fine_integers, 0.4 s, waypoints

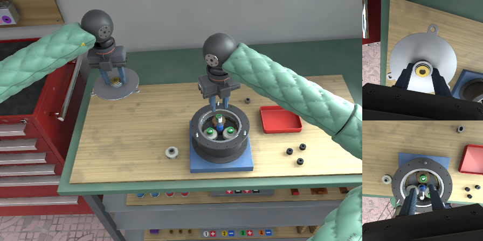R 702 -336 192, 0 0 -100, 21 -98 0, 28. L 857 -19 211, 0 0 -100, -11 -99 0, 43. Camera 57 -214 930, 64 0 -77, -10 -99 -8
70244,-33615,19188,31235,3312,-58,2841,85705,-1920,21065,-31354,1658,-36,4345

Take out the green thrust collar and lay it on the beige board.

71002,-33776,15810,31327,-1587,5,2841,85634,-1988,21199,-31345,1676,-41,3349
